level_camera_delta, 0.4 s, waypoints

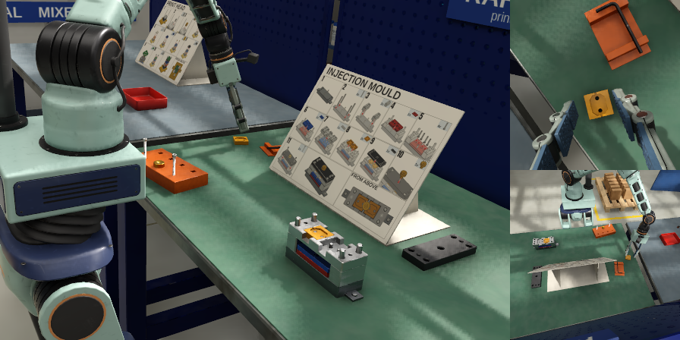R -1 483 1503, 33 94 5, 16 0 -99, 51. Base. Camera 548, 3 39 92, 100 -8 0

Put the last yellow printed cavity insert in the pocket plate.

R500533498501499500500 B500500500
